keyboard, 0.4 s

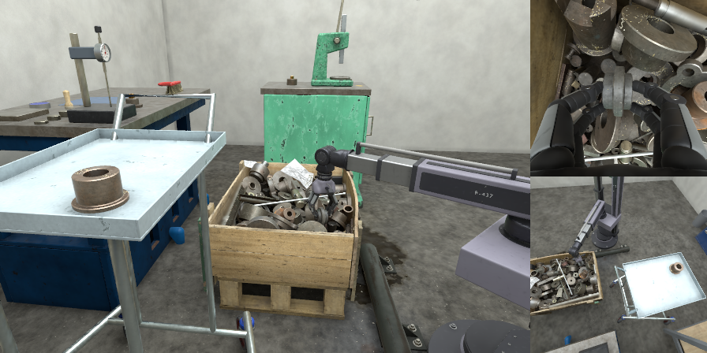R 230 651 1267, -3 100 -1, -98 -3 -18, 35, tips 18 -27 146, 18 25 147, -18 23 146, -18 -28 146. Camera 868, 0 36 93, 100 1 0

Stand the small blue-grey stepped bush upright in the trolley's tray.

> r40 x15
